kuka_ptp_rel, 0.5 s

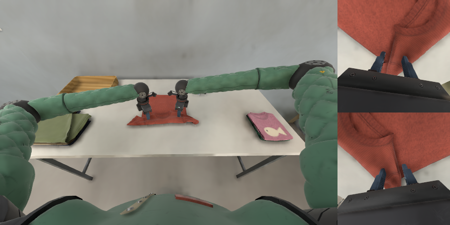R joints 89 37 -107 114 81 -74 8, 664 -78 835, 0 0 -100, 94 -34 0, 46. L joints 68 47 -84 119 72 -89 13, 639 153 834, 0 0 -100, -85 -53 0, 46. Torso joints 667. Base. Head 0 48. Camera 142 1 1424, 66 0 -75, 0 -100 0

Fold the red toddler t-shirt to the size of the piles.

R: PTP_REL {A1 -1.21, A2 -0.37, A3 -0.35, A4 -0.65, A5 -1.22, A6 0.65, A7 0.11}
L: PTP_REL {A1 -1.04, A2 -0.33, A3 -0.51, A4 -0.64, A5 -1.26, A6 0.84, A7 -0.12}
